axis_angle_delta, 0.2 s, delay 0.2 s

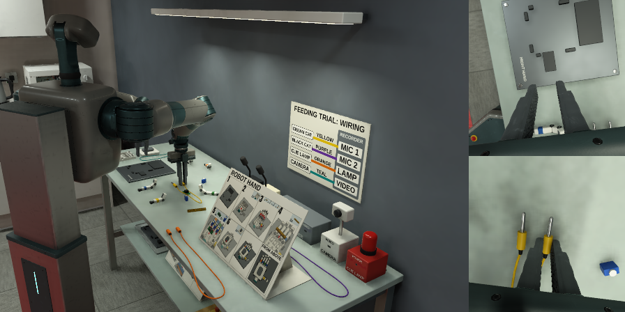R 673 15 817, -2 -3 -100, 86 -51 0, 13. L 639 235 944, 10 16 -98, 86 -51 0, 30. Base. Camera -859 -1070 1638, 83 43 -34, 47 -88 1

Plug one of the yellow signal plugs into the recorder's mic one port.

right position: -1.4 -1.5 7.2; gripper: 0.0
left position: 0.0 0.0 0.0
base: 0.0 0.0 0.0
